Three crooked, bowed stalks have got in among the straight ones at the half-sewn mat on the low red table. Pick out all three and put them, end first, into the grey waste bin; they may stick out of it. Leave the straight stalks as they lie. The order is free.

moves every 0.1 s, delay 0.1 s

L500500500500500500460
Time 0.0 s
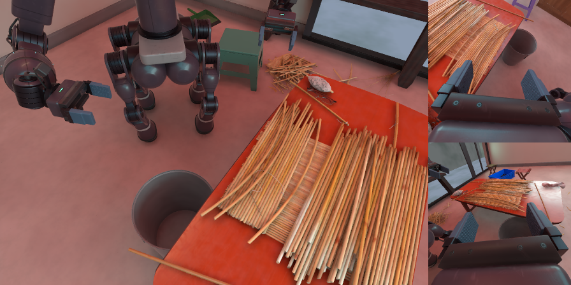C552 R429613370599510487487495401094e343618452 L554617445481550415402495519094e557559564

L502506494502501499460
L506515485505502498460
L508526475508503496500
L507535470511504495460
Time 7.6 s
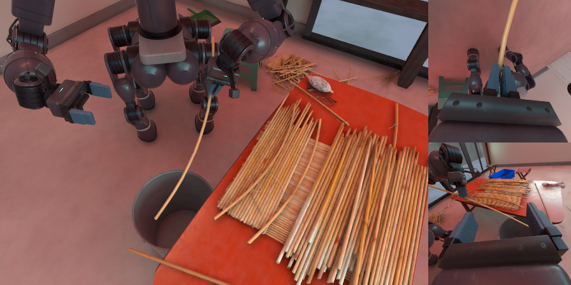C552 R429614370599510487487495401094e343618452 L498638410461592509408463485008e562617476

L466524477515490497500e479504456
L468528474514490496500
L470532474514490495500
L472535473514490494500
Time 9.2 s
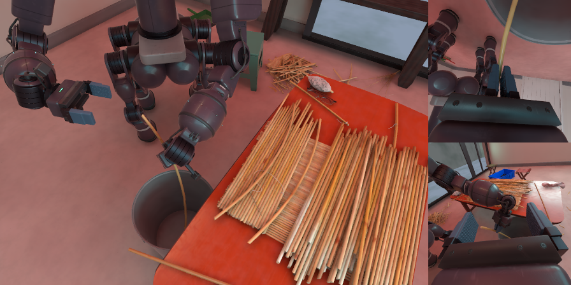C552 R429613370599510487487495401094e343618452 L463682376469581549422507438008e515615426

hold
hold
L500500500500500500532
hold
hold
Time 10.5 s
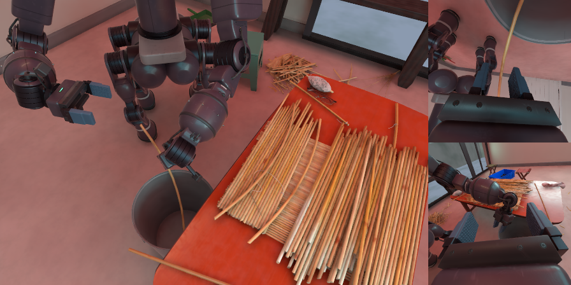C552 R429613370599510487487495401094e343618452 L465678374469581549422507438040e516614425

L527484498492505499500e526504511
L532488502489507498500
L538492508487508498500
L541494510485510498500
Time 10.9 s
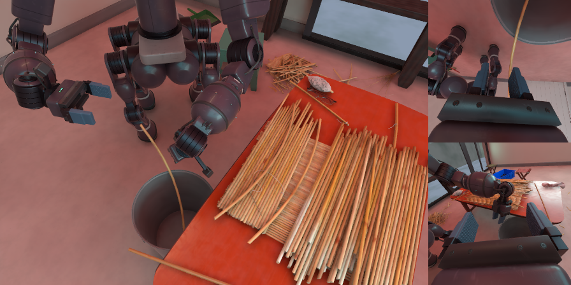C552 R429613370599510487487495401094e343618452 L476672373474588540417501444040e527615429

L543495512485511498500
L543494512485511498500
L544494512485511498500e542496530
R500500500 L544495512485511498500
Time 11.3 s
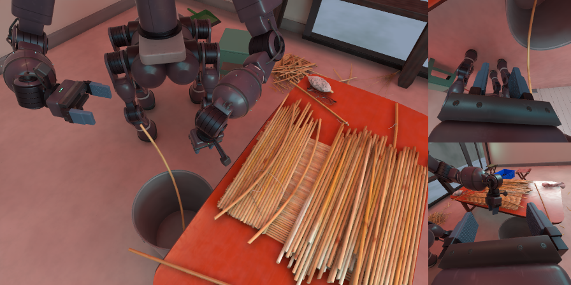C552 R429613370599510487487495401094e343618452 L497669379483596520409492460040e550615443

L544495512485511498500
L545495512485511498500
L545496513485512498500
L545496513486513498500
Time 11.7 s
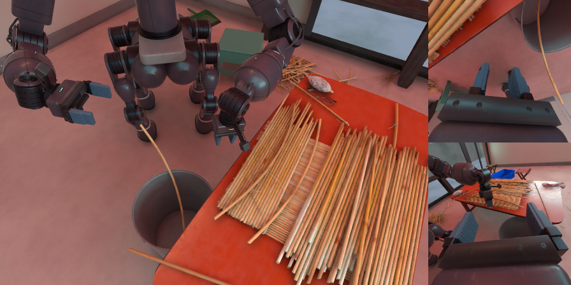C552 R429613370599510487487495401094e343618452 L513667383488599503404489475040e563611453

L544497513486513498500
L545497513486512498500
L545499514486513499500
L545500514486513499500
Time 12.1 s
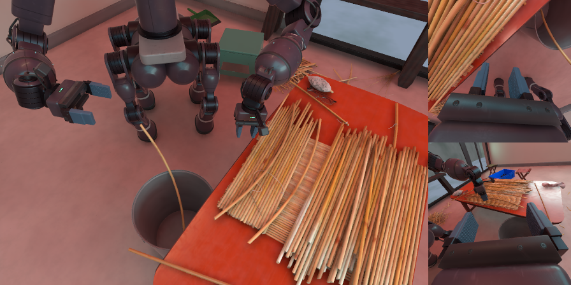C552 R429613370599510487487495401094e343618452 L531665389490598485401489496040e578602467

L545503515487513499500
L545504515487513499500
L545506515487514499500
L544507516487514500500
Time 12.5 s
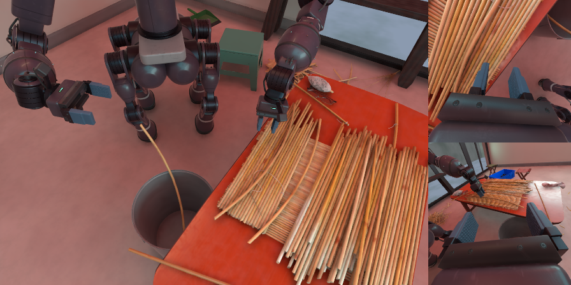C552 R429613370599510487487495401094e343618452 L550667395487594469402492517040e589590480

L542509516488513500500
L538511516488512500500
L532511513490511500500
L526509510492509500500
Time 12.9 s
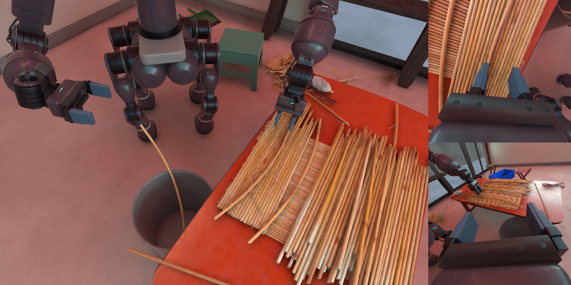C552 R429613370599510487487495401094e343618452 L567671401480588456407497536040e595579488

L518505506495506500500
L511504505497503500500
hold
L501501501
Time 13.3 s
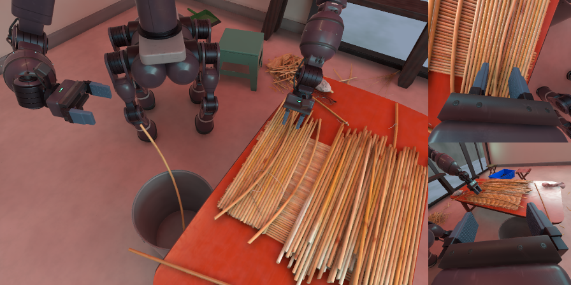C552 R429613370599510487487495401094e343618452 L573673404477584452410500543040e598572486

hold
hold
L500507500500501500484
L501514500
L501519500
